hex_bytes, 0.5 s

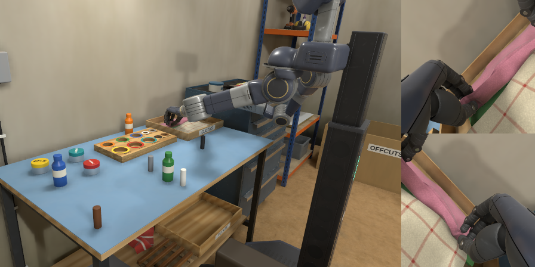R -11 464 1582, -37 89 27, -84 -44 31, 0, tips 17 38 122, 21 56 124, 4 46 126, -12 47 121, -28 88 110. L -124 464 1448, -37 89 27, 56 44 -70, 0, tips 16 -40 123, 21 -54 125, 4 -52 125, -12 -47 122, -27 -49 110. Base. Camera 501, 2 33 94, 100 -7 0

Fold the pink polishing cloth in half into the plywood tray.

8187C27B0800800800FFF8008008008008008008008008008008008008008008008118527B2800800800FFF800800800800800800800800800800800800800800800800800800
